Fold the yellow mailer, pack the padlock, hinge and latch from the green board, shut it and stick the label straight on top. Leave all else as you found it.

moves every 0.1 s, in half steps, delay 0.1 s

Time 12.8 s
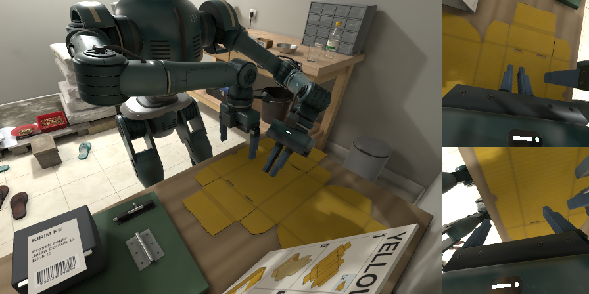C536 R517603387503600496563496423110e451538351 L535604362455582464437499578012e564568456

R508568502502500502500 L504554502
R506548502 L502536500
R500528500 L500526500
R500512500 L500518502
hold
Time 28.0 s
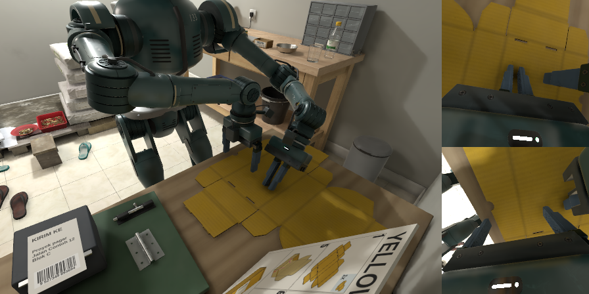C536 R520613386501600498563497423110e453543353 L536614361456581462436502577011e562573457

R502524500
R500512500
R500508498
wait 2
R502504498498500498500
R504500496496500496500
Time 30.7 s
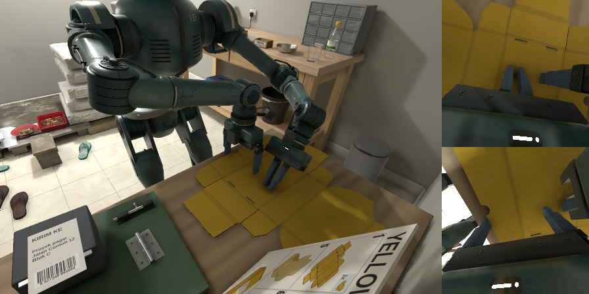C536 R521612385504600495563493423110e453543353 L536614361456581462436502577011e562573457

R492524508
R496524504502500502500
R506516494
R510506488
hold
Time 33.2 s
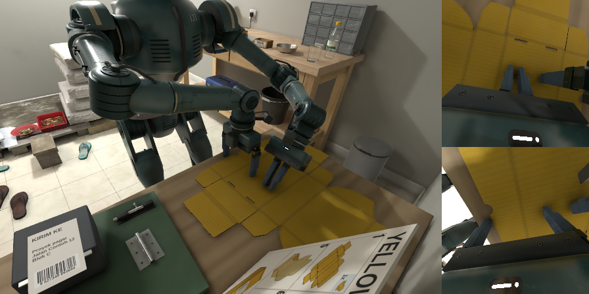C536 R520616387502600498563497422110e453546353 L536614361456581462436502577011e562573457

hold
R502502496498500498500
R506500492496500496500
R512500484
R515502480
R512500486
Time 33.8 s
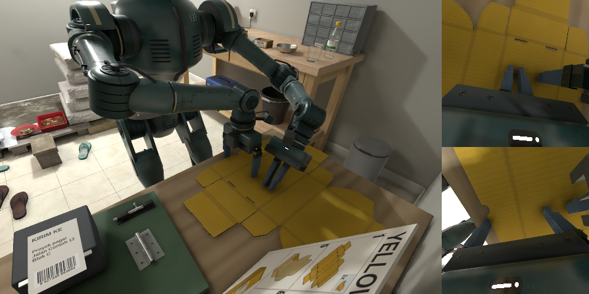C536 R521616385503600497563496423110e453546353 L536614361456581462436502577011e562573457

R512496486
R512492486
R510490488
R502494496
R496502504
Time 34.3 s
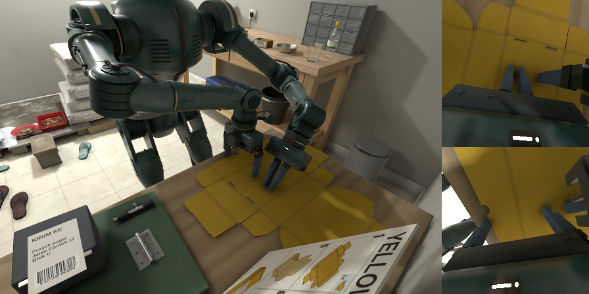C536 R521615385502600497563496423110e454546354 L537614361456581462436502577011e562573457

R494506506
R498508502
R508506492
R514504484
R512500486
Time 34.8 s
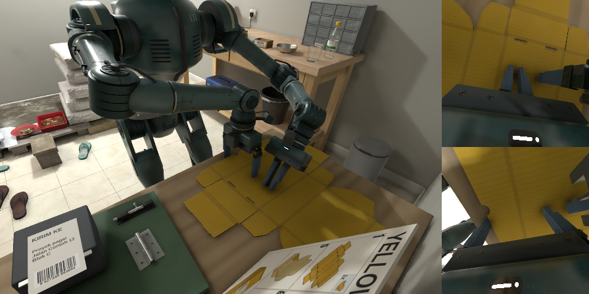C536 R521616385503600496563495423110e453546353 L537614361456581462436502577011e562573457

R510496488
R510490488
R510484486
R512474486494500496500
R510472486492500494500
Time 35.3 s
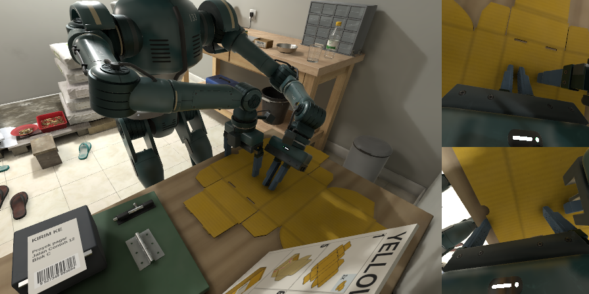C536 R521614385502600497563496423110e454545353 L537614361456581462436502577011e562573457

R502490496494502496500e496484496
R492514506500502500500e500498500
R492524510
R496522504
R504516494
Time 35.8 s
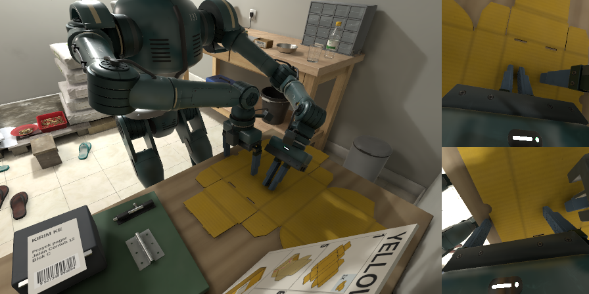C536 R520615386503600495563494423110e454544353 L537614361456581462436502577011e562573457

R510506488
R510502488
R506498494
R504490494496500496500
R504482496492500492495
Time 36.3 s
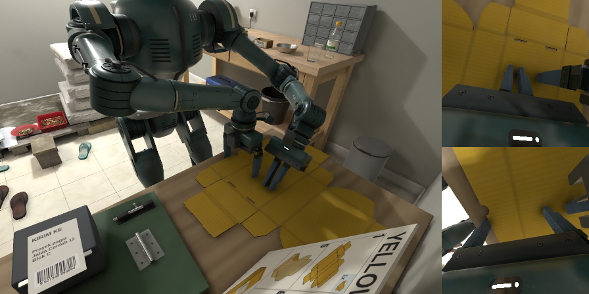C536 R521616385503600496563495423110e454545354 L537614361456581462436502577011e562573457

R504478496488502490500
R506474494488502488493
R506472492488500488500
R508470490488500488500
R508480490
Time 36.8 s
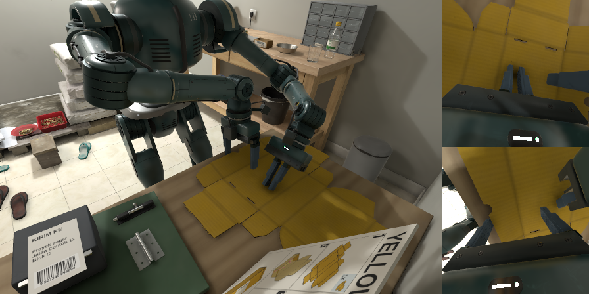C536 R521609385512598486563481424101e453540353 L537614361456581462436502577011e562573458

R506490492496502496500
hold
hold
R508480492486500488487
R510464488473500479460
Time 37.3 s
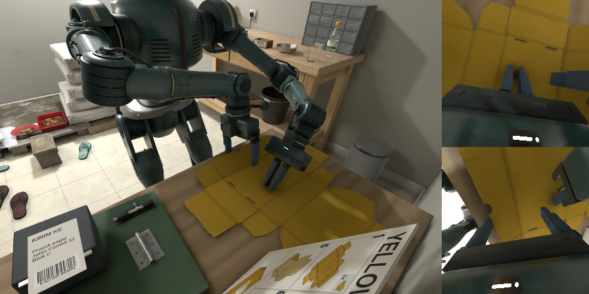C536 R521608385513598484562479424101e453539352 L537614361456581462436502577011e562573457

R519462474471502477460
R531474457476502481460
R539500451482500486460
R539524451488500488460
R531544457490500492460
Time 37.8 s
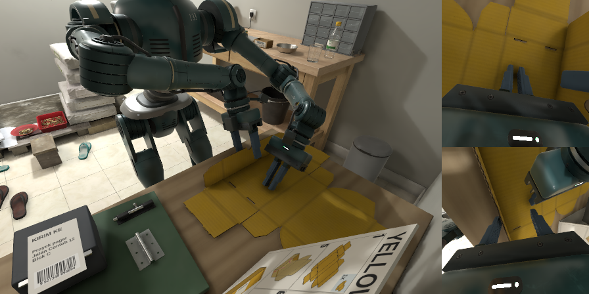C536 R526602379528590465557455431057e453534353 L537614361456581462436502577011e562573458

R519548470492500494464
R498516498494500496500
R477474523
R459442521
R440432515502500498494
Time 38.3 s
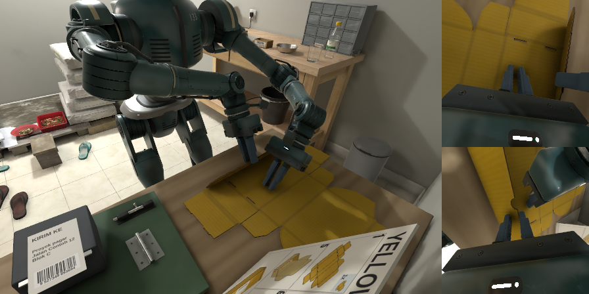C536 R524602379531587461555450433016e452535352 L537614361456581462436502577011e562573458

R426448506518496492500
R414474504536492483496e361496449
R404492502547488479500
R400500505551486477495
R400504505553486477500
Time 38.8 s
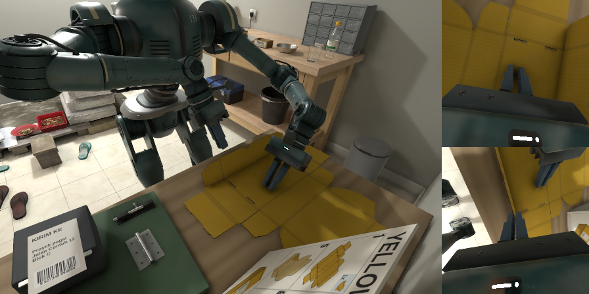C536 R504595380544589487555462425001e426533343 L537614361456581462436502577011e563574457

R406502504549488477500
R442498503532492485500
R480500501
R500502500502500500500
hold
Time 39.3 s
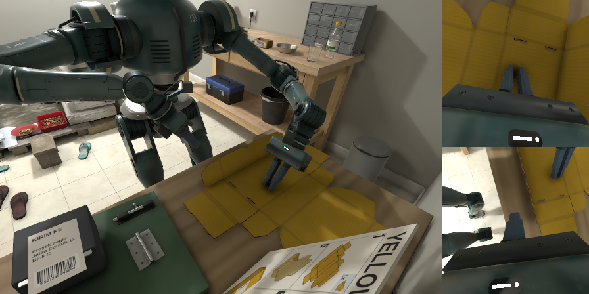C536 R489595381556582515556477421000e388539347 L537614361456581462436502577011e562573457

hold
R504542486496502498500
R511580472492504496500e510530498
R523584457492504494500e518530496
R533560447492502494500e524518493
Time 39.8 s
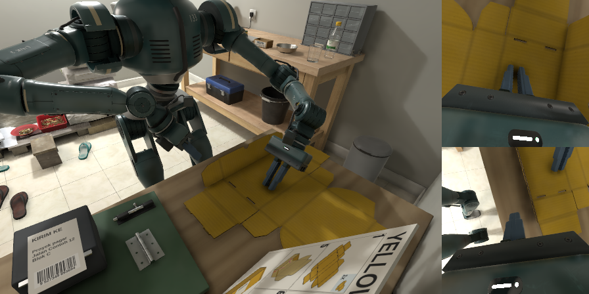C536 R490605377558581511554473420000e389543347 L537614361456581462436502577011e562573458

R537522443
R539490443
R549476453
R559476465
R566480488
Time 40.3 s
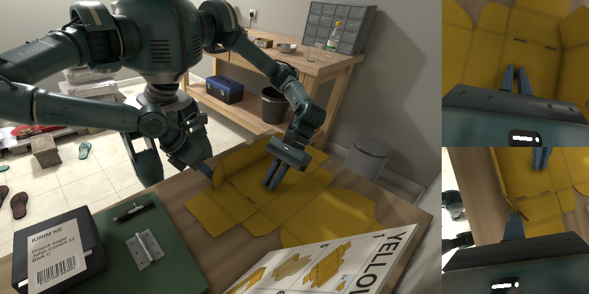C536 R503606364559580509553470421000e399543344 L537614361456581462436502577011e562573458

R566486512
R557492537
R543500553e556502497
R526512565
R512514562
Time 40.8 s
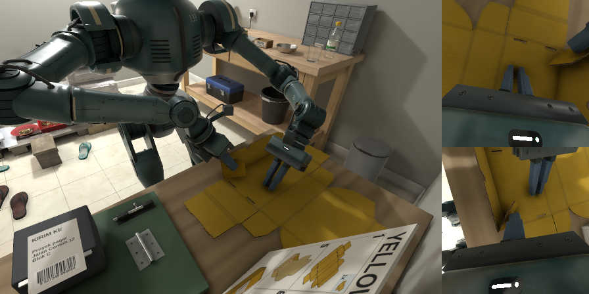C536 R516604372559580508553469421000e413544343 L537614361456581462436502577011e562573458

R493494528
R482464492
R480438483
R486430492502500502514 L496516508
R516460492506498506500 L508470518
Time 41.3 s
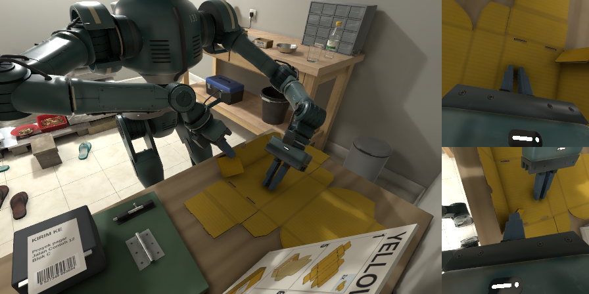C536 R512595376559580509553470421000e411540342 L536614361456581462436501577011e563573458

R548498485512496510527 L523418531504500500503
R564520482514494512500 L529392553498498498503
R564522482514494514524 L522412583496498494496
R562522482512496514500 L513450608494498492500
R562522480512496512520 L505480622492498490495
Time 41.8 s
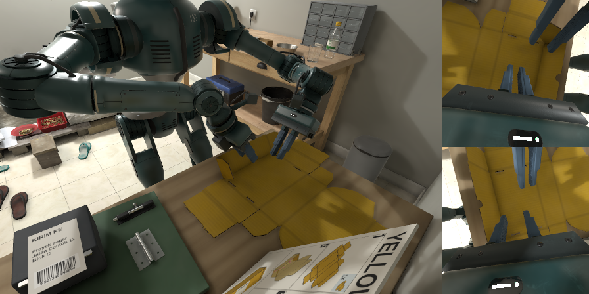C536 R526597372550584520559484420039e423540343 L542595376459582461436504576008e571567468

R562522480514496512500 L501496628492496488500
R560524483514496512511 L501498628492496488495
R546538487510496510500 L501500630492498490500
R530552491506498506500 L503504626490498488500
R514560494 L507526606488496486500
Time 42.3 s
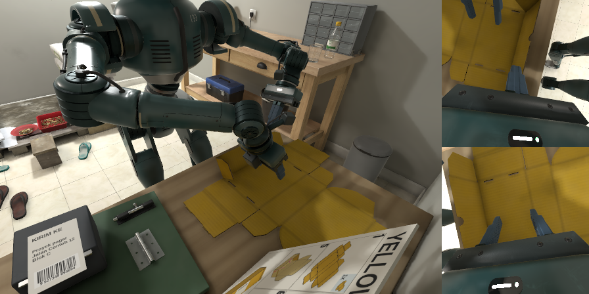C536 R540604368540586532563500422061e442547348 L543594409469582452434518573000e576563505

R504560498e512526510 L512552578488494484500
R500550498498500500500e504514506 L525570527486494484500
R500534498e502512504 L536572485486496486500
R500520498 L547544461490496490500
L553508451
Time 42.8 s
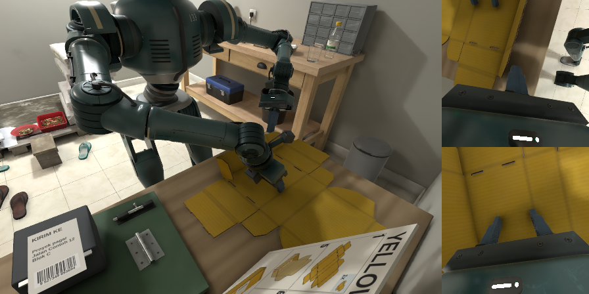C536 R541614368541585532563500422060e446552350 L549609419483579441434536566000e571556526

L545482441498498498500
L526474435
L502474430
L480478430
L457490445
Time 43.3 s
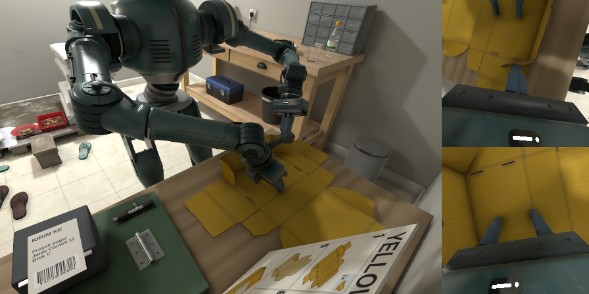C536 R541614368541585532563500422060e446553350 L555604403484578439434538565000e573564513

L439500464
L430514486
L432522500
L458518503
L486508500
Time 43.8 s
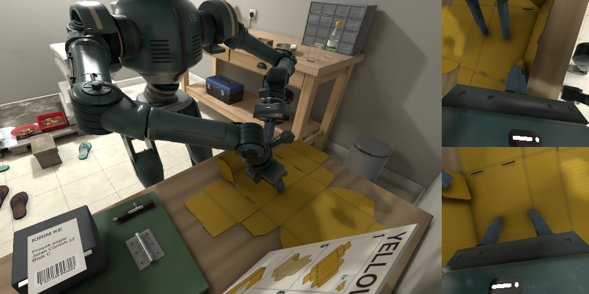C536 R541614368541585533563500422060e446553350 L539606397485578439434538565000e572571502

hold
hold
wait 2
L502504498
hold
L502504498
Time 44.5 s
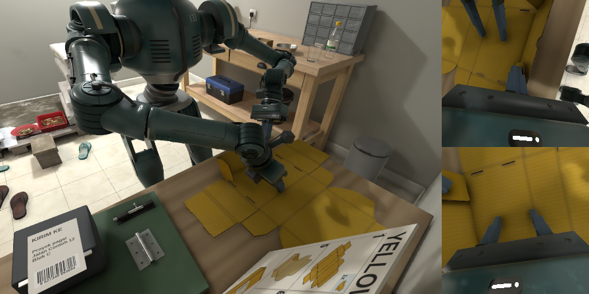C536 R541614368541585533563500422060e446553350 L538606397485578439434538565000e572572502

hold
hold
L516470508
R498512498 L530434515
R498476498 L536414503
R498438494500502502500 L534416485502496502514
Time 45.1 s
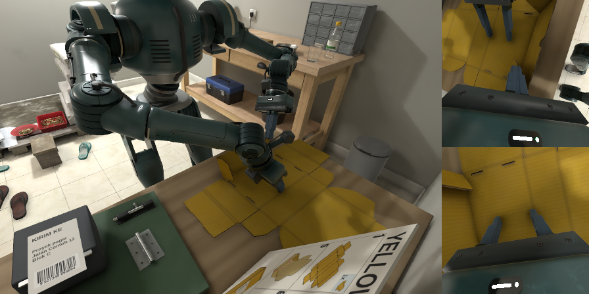C536 R541613368540586532563500422061e445552350 L543595399485578439434538565000e574567503

R495428480502520506500 L539446473510478506510
R487450468502538516503 L545486471520456511521
R485474458503552522500 L551512469524442517500
R483486454505560524500 L553516469526438517519
R481494452505564524500 L551518473526438517500
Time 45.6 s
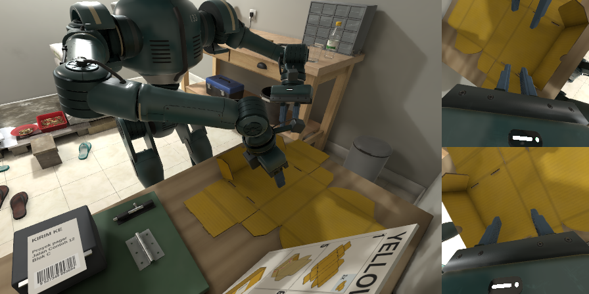C536 R539602360538590522536508407064e443543348 L554590392495585448412522543025e576565492

R479496451505564526500 L551518473526440515512
R481496452505564526500 L551518473526440515500
R479496453505564526504 L551518473526438517512
R477496451505564524500 L549518473528438517500
R477498455505564524500 L547516473528438517513
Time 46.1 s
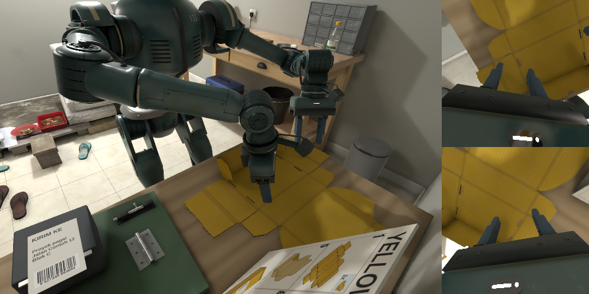C536 R533600347524597508475514404068e445536349 L568594385503596471400501491052e574564474

R479500457505564526500e526480515 L543516473526440515500
R481504462505562526500e534486519 L539522477524442515509
R481516464503554522500e532506515 L535534479522450513500
R483536466502542518503 L532550481518460510500
R487564478502524510500 L520570488508478504500
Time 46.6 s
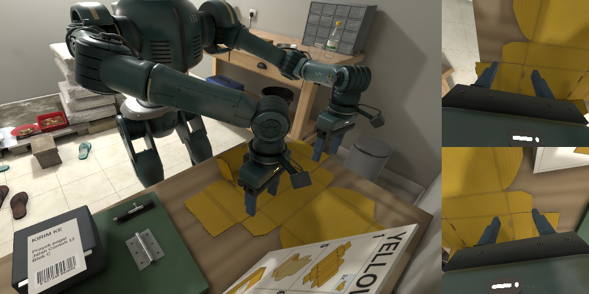C536 R528602336506600503427506432068e452533352 L579601378497600496418495443070e567560455

R494582492 L510586496502492500500
R500566500498500500500 L504570500
R500536500 L502538500
R500514500 L500514500
L500506500
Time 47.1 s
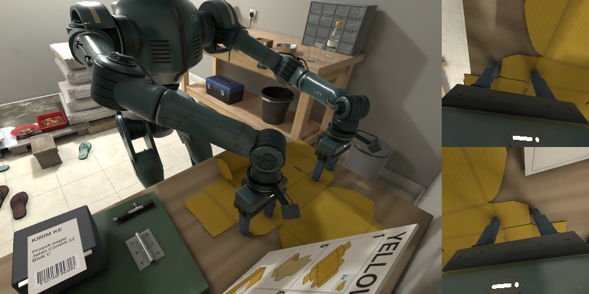C536 R527616334503600502422504438070e455542354 L581616377496600498422496437070e563564451

hold
hold
R502504504504500496500 L496502496496500504500
R506500508508498492500 L494500494494500508500
R512500512 L488500490
R514502514 L486502488
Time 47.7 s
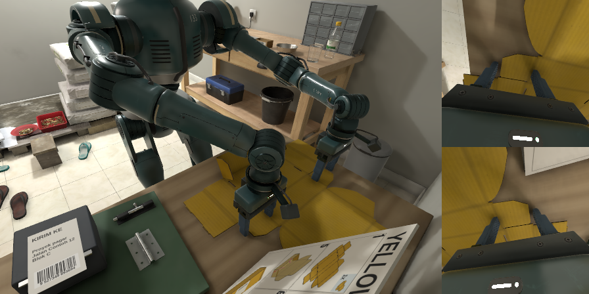C536 R527616335505600504422506437071e455542354 L580616377495600496423493437071e564564452

R512500510 L490502490
R508498508 L494498494
R508492508 L494492494
R506486508 L494488494
R500492502 L498492498
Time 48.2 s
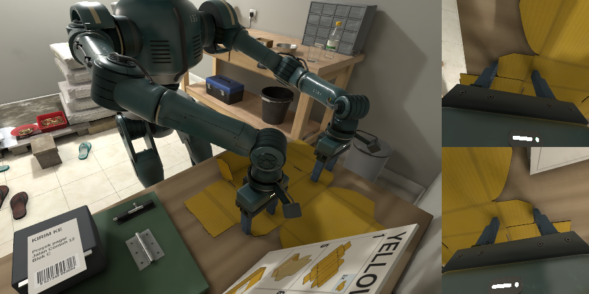C536 R528615336506600505422507437072e455542354 L579615376494600496423493437071e563564451

R494502498 L504502504
R494508498 L504508504
R498510498 L502508502498500502500
R506506504 L496506496
R512502508 L492504492
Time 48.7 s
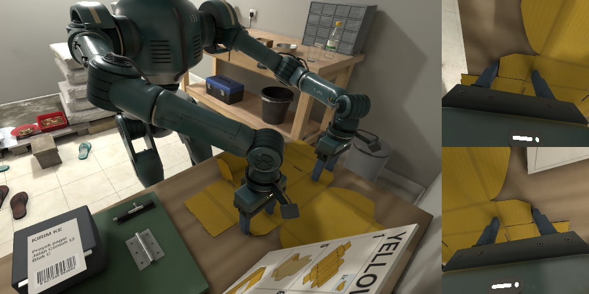C536 R527616335507600505423508437071e454542353 L580615376493600495423492437070e564564452

R510502508 L490502492
R506498506 L492500492
R506492506 L492494492
R508484506 L490484492
R508474508506500494500 L490474492494502506500
